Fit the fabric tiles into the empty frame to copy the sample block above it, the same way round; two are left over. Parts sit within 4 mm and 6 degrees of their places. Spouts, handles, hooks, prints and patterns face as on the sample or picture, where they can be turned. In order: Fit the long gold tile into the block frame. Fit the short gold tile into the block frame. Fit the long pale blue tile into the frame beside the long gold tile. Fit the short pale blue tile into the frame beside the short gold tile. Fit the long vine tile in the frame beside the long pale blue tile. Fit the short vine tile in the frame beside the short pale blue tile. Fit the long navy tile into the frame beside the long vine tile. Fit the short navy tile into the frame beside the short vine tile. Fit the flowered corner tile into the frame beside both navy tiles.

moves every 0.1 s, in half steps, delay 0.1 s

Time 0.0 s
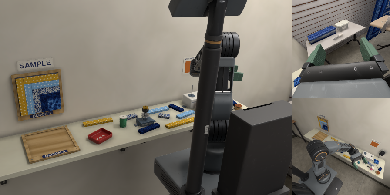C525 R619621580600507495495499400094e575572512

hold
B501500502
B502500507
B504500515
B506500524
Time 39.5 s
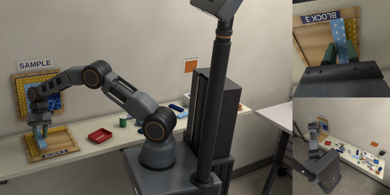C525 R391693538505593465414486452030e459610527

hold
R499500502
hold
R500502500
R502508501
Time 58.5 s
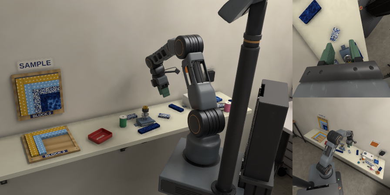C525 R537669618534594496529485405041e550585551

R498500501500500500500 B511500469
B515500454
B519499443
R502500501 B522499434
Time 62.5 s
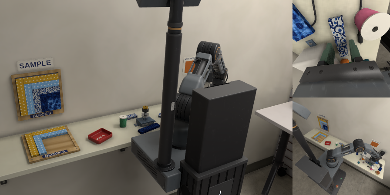C525 R617699656501600500534500406041e581602595

R499518502502500501500
R499518502
R500516500
R501510498
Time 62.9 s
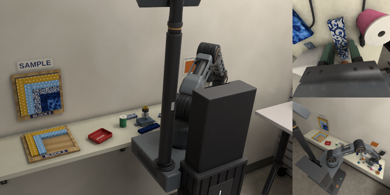C525 R617702656500600501534501406041e582604596

hold
R500502500
R500500500500498500487
hold
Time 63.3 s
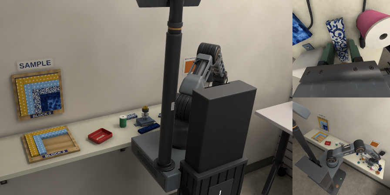C525 R617703656500600501535501406041e582604596

R500500500500500500500
hold
hold
hold
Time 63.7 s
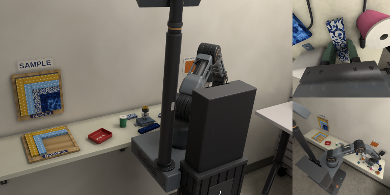C525 R617703656500600501535501406031e582604596

R500498500500500500496
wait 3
R500486500
R500468500500498500500
R498442499500494500500
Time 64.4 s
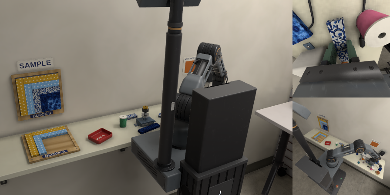C525 R617701656500600501535501406030e582604596

R492426498499488502500
R471418487499482502500
R446420471499480502500
R423432458501480502500
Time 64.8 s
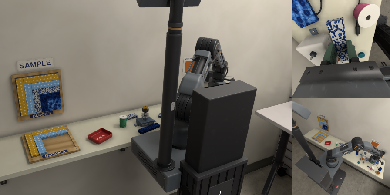C525 R611684653500600501545501411030e576593588

R412446453501480502500
R406460451499478502500
R404464450499478504500
R401468447499480504500
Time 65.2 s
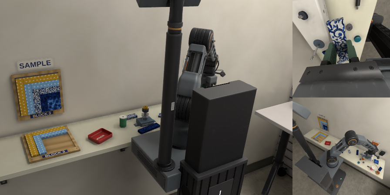C525 R592675643498600502559502419030e565581576

R402470445499480502500
R399474447499478502500
R399476447499478504500
R399478447499480504500
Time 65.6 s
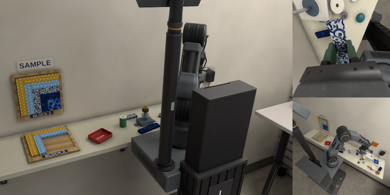C525 R574670634497600502569503427030e558575566

R398482444501480502500
R397486446501478502500
R399492447499478504500
R399498447499480504500
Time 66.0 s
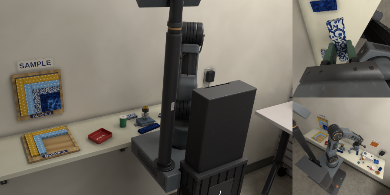C525 R553666623496600502579505439030e551572552

R398504444499480504500
R398508444501480502500
R397510446501478502500
R397510446499478504500
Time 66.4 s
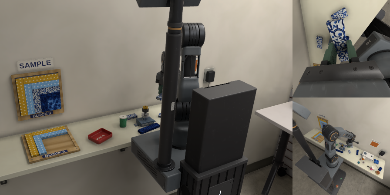C525 R532667612494600501587506451030e550571543

R397512446499480504500
R398514444499480502500
R398514444501478502500
R397514446501478504500
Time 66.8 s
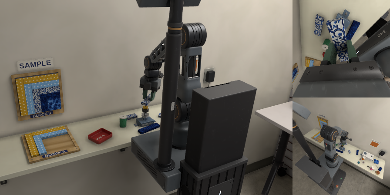C525 R508670599493600501594507467030e549571542

R397514446499480504500
R395516445499480504500
R397516446499480504500
R398516444499480502500
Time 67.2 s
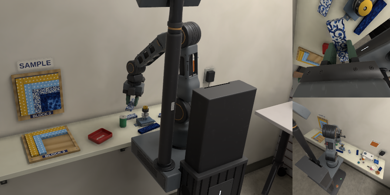C525 R487673589491600500598509481030e543571546

R398516444499478502500
R395518445501478504500
R397518446501480504500
R398518444499480502500
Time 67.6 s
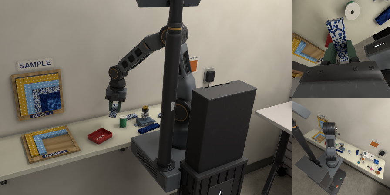C525 R466676577490599499599510497030e530574549

R398518444499480502500
R395518445499478504500
R397518446501478504500
R398520444501480504500
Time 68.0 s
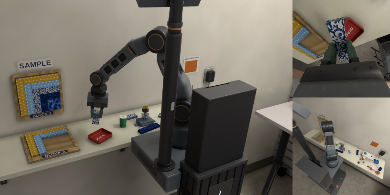C525 R445679567489599497599511512030e516579549

R398520444501480502500
R397520446499480502500
R397522446499478502500
R399524447499478504500
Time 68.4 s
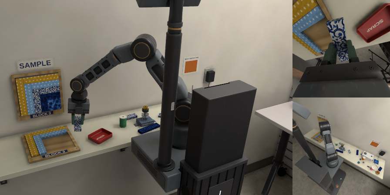C525 R424683556489599496596512527030e501589547

R400524445501478504500
R400526445501480504500
R403530448499480502500
R424538460499482502500
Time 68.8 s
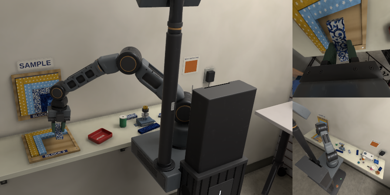C525 R406687546488599495591513539030e490599544

R453542475499486502500
R479536487501492502500
R493526496499496502500
R498512501499498502500
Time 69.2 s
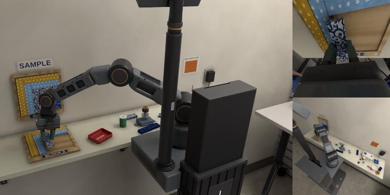C525 R397695541487599494587514547030e481612541

R499504502
hold
hold
R502508501
R504516501
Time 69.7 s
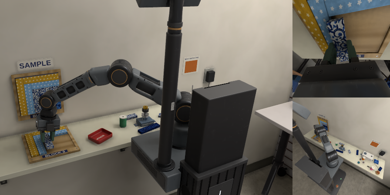C525 R397695541487599494587515547030e481612542

R504520499
R502516501
R498514499499500502500
R496514501
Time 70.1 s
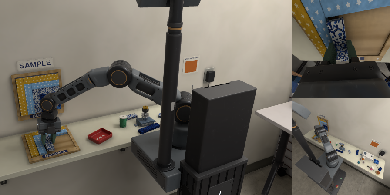C525 R398699541487599494587514547030e480613542

R498512501
R498508499
R500504500
R500502500500500500510
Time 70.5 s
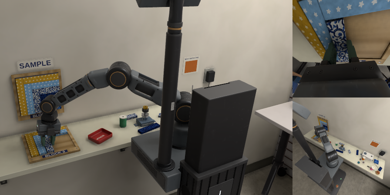C525 R397701541486599493587515547030e480615542

R500502500500500500505
hold
hold
hold
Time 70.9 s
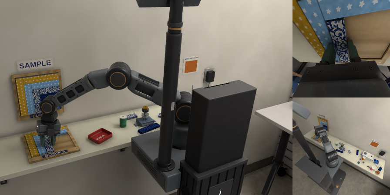C525 R397701541486599493587515547040e480615542

R498500499
R496500499
hold
hold
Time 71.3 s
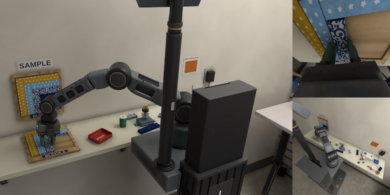C525 R397701541486599493587515547035e479616542

hold
R502488501
R505474504500500500506
R515458513
R530452526502500501500
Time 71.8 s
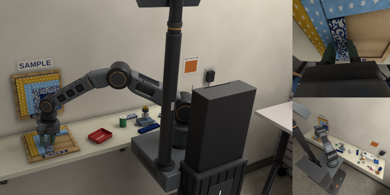C525 R397699541486599493587515547035e480614542

R553458547514492502500
R571468563526484504500
R577476569533474508500
R573478568538466512500
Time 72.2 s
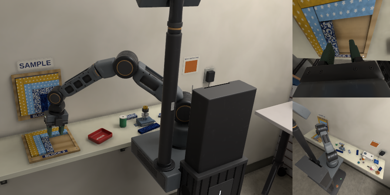C525 R407691550485599502584512553041e488601544

R567482562538460512500
R560484558536456513500
R557484555532452512500
R555484552528452512500
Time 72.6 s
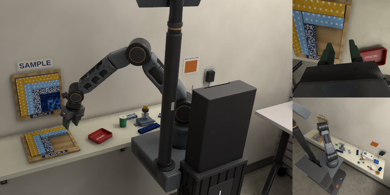C525 R423687564471593523562500579041e504586545

R556486550526452512500
R556488550521450513500
R558488551517448512500
R558488551515450511500
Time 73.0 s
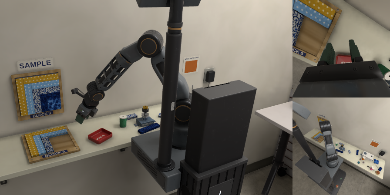C525 R433684573456586525535490593041e512581548

R548492542510458507500
R537496530505470506500
R530496524503476503500
R530496524501476502500
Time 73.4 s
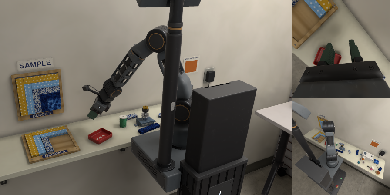C525 R443682582444581517507484598041e521577552

R538496532501472502500
R553498547501462502500
R570500559501452502500
R581504564498450499500
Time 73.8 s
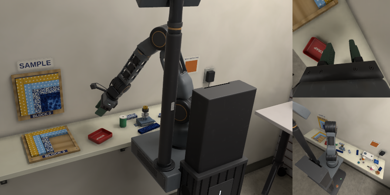C525 R452682588440580506486482597041e526576556

R584508567495452496500
R584514567493456494500
R584520567492466491500
R582528567490480491500
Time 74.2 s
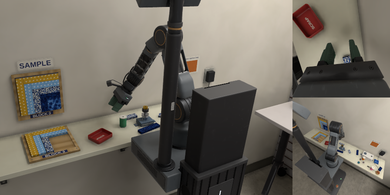C525 R469683602443581483453486587041e530578567

R568538558488494490500
R545550539488502492500
R520548518492506493500
R507536506495504496500
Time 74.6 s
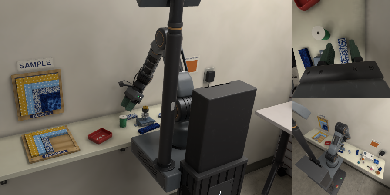C525 R484692613450582471446497584041e531585581

R499520502497502497500
hold
hold
hold
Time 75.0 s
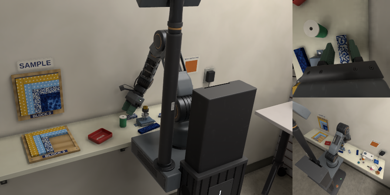C525 R484696613451582470447500585041e530587583

hold
R502504501
R502510501
R501516502
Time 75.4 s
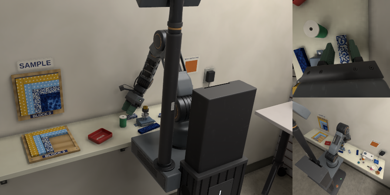C525 R485696613451582470447500585041e530587584

R499518502
R500518500
R500514500
R500510500
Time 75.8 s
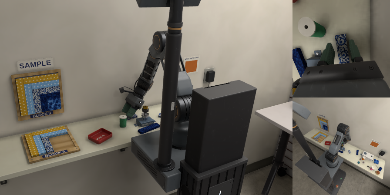C525 R485700614451582470447500585041e528589586

R500506500
hold
hold
R500500500500500500487
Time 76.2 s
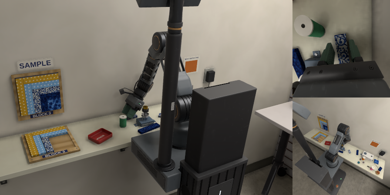C525 R485701614451582470447500585041e528590586

hold
hold
hold
R502500501502500501495
hold
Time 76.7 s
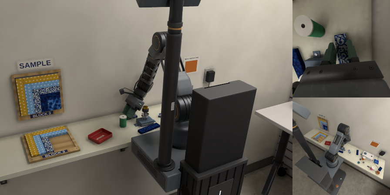C525 R485701614451582470447500585030e528590586

R500500500500500500500
hold
hold
hold
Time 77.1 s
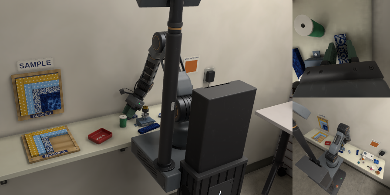C525 R485701614451582470447499585030e528590586

R500486500
R496472499
R475464486
R448468472502500501500
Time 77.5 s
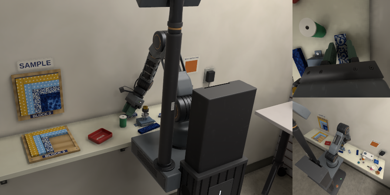C525 R484697613451582471447499585030e529588585

R420476459504502501500
R406482451503502503500
R399488447503502503500
R397490446503502503500
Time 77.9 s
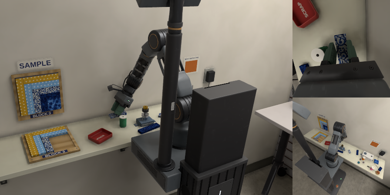C525 R464692603450582473448496585030e522585576

R398490444503502503500
R399490440503502503500
R404492438503502503500
R405494436503502503500
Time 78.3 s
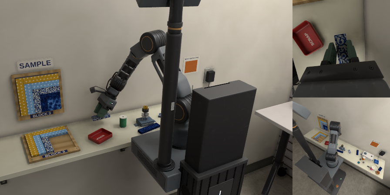C525 R444690591449582476449494586030e513586569

R406498430503502503500
R410502425503502503500
R413504422503502503500
R415504422503502503500
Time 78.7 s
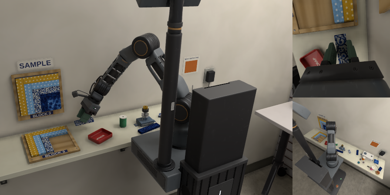C525 R424690576447582479451491586030e504589562

R417504423503502503500
R419506423503502503500
R430506435
R444506450501502502500
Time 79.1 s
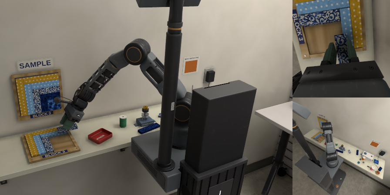C525 R408691561445582481452488587030e496595554

R466506469
R484508485
hold
hold
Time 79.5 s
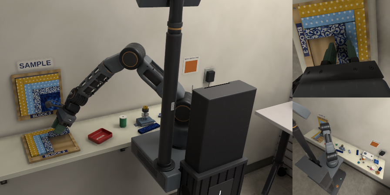C525 R403693557445581482453488587030e493597552

hold
R500500500
hold
R500504500502500501500
R501510502
R501516502
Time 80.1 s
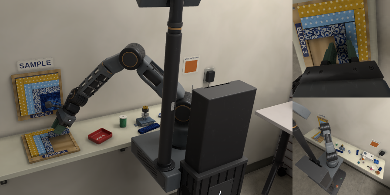C525 R403693557444581482453487587030e493597552

R499518502
R498516501
R498514499
R498512499
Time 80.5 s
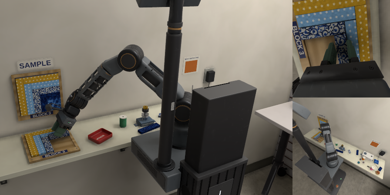C525 R403697557444581482453487587030e491599552

R498510499
hold
R499502502
R499500502502500501510
